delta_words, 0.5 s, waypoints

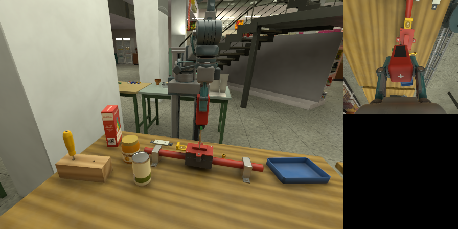R 109 190 542, 0 100 0, 13 0 99, 41. Base. Camera 485, 0 39 92, 100 0 0

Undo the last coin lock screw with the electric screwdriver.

R left 3 down 13 near 13 close 10
